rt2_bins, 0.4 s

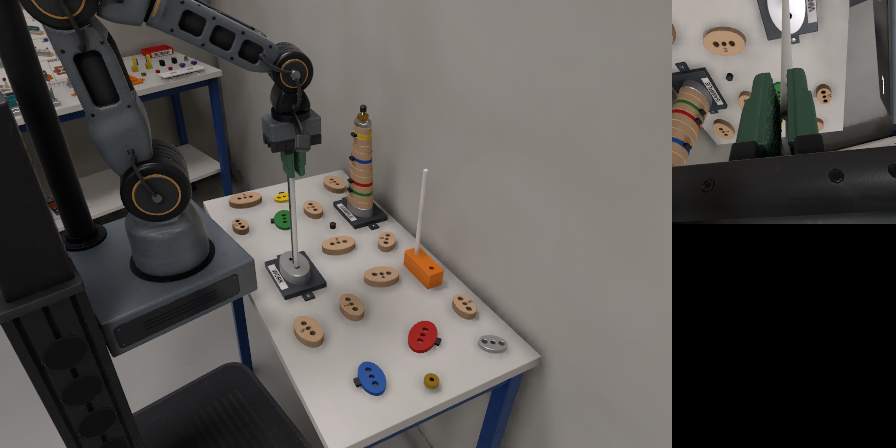R 294 -79 293, 0 0 -100, -98 21 0, 9. Base. Camera -155 -781 723, 51 65 -56, 79 -62 0

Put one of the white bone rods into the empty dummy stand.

0 128 128 117 128 128 128 235 128 128 128
